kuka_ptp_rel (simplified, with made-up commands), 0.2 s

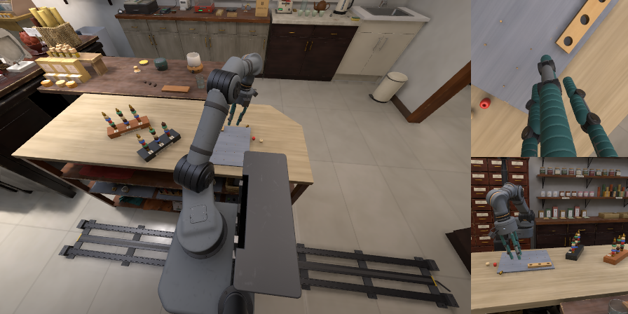R joints 73 36 45 60 -18 100 134, 27 -569 80, 26 6 -96, 96 -13 25, 42. Torso joints 677. Camera -53 95 661, 6 -59 -81, -100 -10 0

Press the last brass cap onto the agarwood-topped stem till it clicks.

PTP_REL {A1 5.39, A2 -8.46, A3 5.02, A4 -8.89, A5 -9.65, A6 2.41, A7 -3.38}
